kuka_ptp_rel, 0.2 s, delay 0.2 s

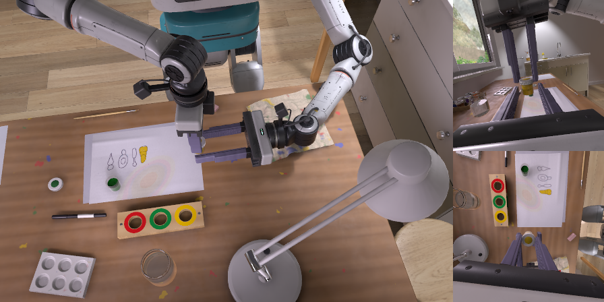R joints 121 20 -113 82 -60 84 155, 501 -101 919, 0 0 -100, -98 20 -1, 35. L joints 50 26 -60 82 -41 45 -84, 500 -100 883, 0 -100 0, -100 0 0, 51. Torso joints 227. Base. Camera 924 -100 1629, -47 7 -88, 17 98 -1

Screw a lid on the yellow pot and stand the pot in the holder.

R: PTP_REL {A1 0.00, A2 -0.06, A3 0.02, A4 -0.02, A5 0.00, A6 0.03, A7 0.04}
R: GRIP(24.9)
L: PTP_REL {A1 -0.45, A2 1.43, A3 0.73, A4 0.47, A5 0.52, A6 1.10, A7 -0.28}
